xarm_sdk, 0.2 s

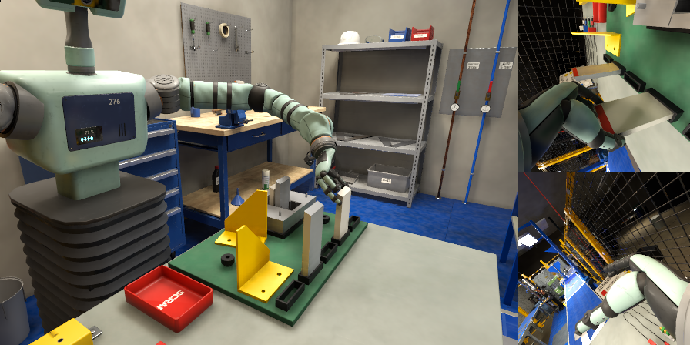R 387 -234 523, 82 57 -8, 57 -82 -2, 81, tips 13 -10 103, 18 89 104, 3 90 105. L 665 217 127, 71 0 -71, 0 100 0, 36, tips 13 -6 104, 13 -73 105, 6 -36 62. Base. Camera 880 -461 401, -53 80 -30, 83 55 0
right.set_servo_cartesian([387.0, -233.7, 523.0, -167.6, -85.6, 22.2])
right.set_gripper_position(850)
right.move_thumb(12.6, -10.3, 103.3)
right.move_index(17.8, 89.0, 104.3)
right.move_middle(3.4, 89.6, 105.3)
left.set_servo_cartesian([665.0, 217.3, 126.6, -180.0, 45.2, -179.7])
left.set_gripper_position(383)
left.move_thumb(12.7, -5.6, 104.4)
left.move_index(12.9, -72.7, 105.4)
left.move_middle(5.6, -36.4, 62.1)
base.move(0.0, 0.0, 0.0)

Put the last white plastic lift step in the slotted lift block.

right.set_servo_cartesian([386.8, -233.7, 523.0, -166.8, -85.6, 21.4])
left.set_servo_cartesian([665.0, 217.1, 126.5, -180.0, 45.2, -179.7])
left.set_gripper_position(213)
left.move_thumb(13.7, -20.9, 103.4)
left.move_index(14.0, -58.3, 104.5)
left.move_middle(5.6, -36.5, 57.2)
